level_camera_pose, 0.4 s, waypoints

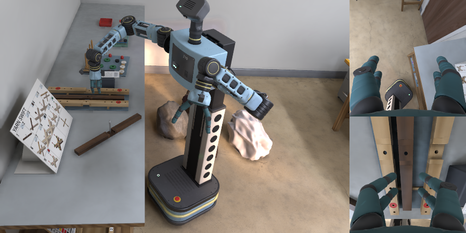R -388 1101 1641, 1 100 0, -8 0 100, 43, tips 19 -30 131, 19 30 131, -19 30 131, -19 -30 131. L 119 760 936, -21 88 -43, -97 -16 15, 112, tips 19 66 131, 19 -66 131, -19 -66 131, -19 66 131. Base. Camera 1196, 5 61 79, 100 -7 0
R403775660501600500492500600043t500500500i500500500m500500500r500500500 L530690484479588457403484515112t500500500i500500500m500500500r500500500 B500500500

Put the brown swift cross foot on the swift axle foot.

R403788661500600500491500600044m500500501
